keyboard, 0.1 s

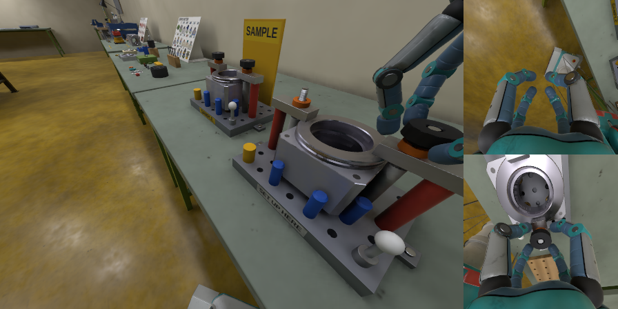R 172 72 114, 0 100 0, 91 0 -41, 42, tips 0 -27 123, 28 0 123, 0 28 123, -28 0 123. L -349 -74 278, 0 100 1, 72 0 70, 24, tips 0 19 123, 19 0 123, 0 -19 123, -19 0 124. Base. Camera 1035, 0 66 75, 100 0 0

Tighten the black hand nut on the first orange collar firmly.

R> d1 f1 e1 x7
